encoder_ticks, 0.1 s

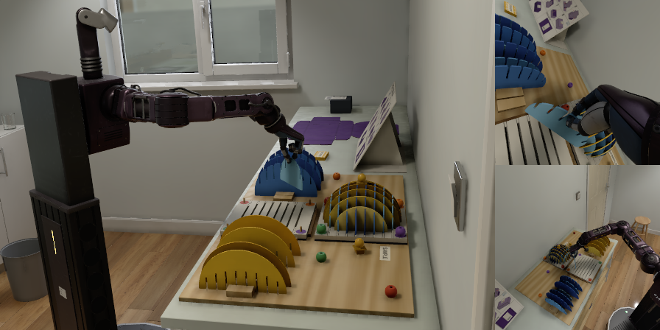R joints 70 108 -76 100 80 -50 22, 349 -562 185, -3 -3 -100, 91 -41 -1, 0, tips 17 32 104, 17 44 105, 5 33 54, -8 32 49, -18 32 46. Torso joints 691. Base. Camera -858 -1655 683, 65 70 -30, 72 -70 -6
2845,3278,1179,3190,2955,1480,2300,0,17,32,104,17,44,105,5,33,54,-8,32,49,-18,32,46,691,0,0,2048

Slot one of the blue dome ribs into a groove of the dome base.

2824,3291,1189,3196,2849,1431,2500,0,17,41,102,17,36,101,5,33,54,-8,32,49,-18,32,46,691,0,0,2048
